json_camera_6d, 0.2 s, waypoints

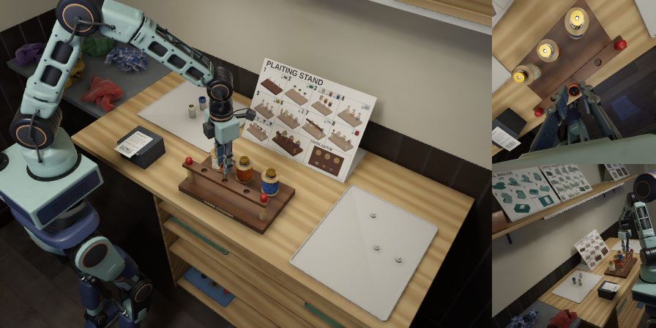R -63 -2 1306, 1 71 71, 50 61 -61, 27. Base. Camera 1103, -1 -71 -71
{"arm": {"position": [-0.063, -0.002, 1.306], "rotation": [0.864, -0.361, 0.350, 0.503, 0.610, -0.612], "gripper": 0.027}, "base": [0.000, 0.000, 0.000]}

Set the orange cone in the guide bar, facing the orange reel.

{"arm": {"position": [-0.064, 0.008, 1.314], "rotation": [0.865, -0.355, 0.355, 0.503, 0.607, -0.616], "gripper": 0.023}, "base": [0.000, 0.000, 0.000]}
